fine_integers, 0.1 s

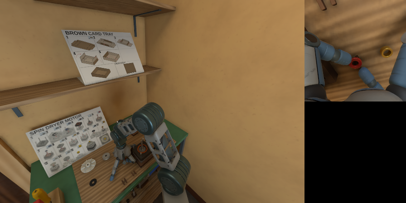R 495 137 14, 0 0 -100, 72 70 0, 25, tips 0 -22 128, 124 0 138, 0 22 127, -124 0 138. Base. Camera 24 129 731, 80 -33 -50, -38 -93 0
49545,13686,1407,12224,28939,45,2539,0,-2211,12757,12407,0,13796,0,2227,12736,-12434,0,13783,0,0,0

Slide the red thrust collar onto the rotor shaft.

49570,13706,1386,12226,28937,58,1990,0,-1712,12758,12413,0,13791,0,1728,12737,-12438,0,13830,10,1,3
